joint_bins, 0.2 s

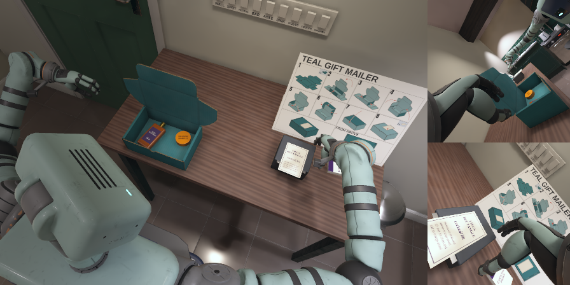R joints 51 79 -29 87 104 -71 19, 593 -407 919, 0 1 -100, 95 31 0, 73, tips 13 -3 105, 18 82 106, 3 82 106. L joints 29 60 16 88 158 -107 -26, 480 352 992, 15 -56 -82, -21 79 -58, 26, tips 12 -20 104, 18 -58 105, 3 -58 105. Torso joints 181. Base. Camera 91 -223 1686, 46 17 -87, 38 -93 2

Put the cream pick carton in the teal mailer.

135 121 129 92 132 125 109 231 128 128 128 128 128 128 128 128 128 128 128 128 128 128 128 128 81 128 128 128 128 128 128 128 128 128 128 128 128 128
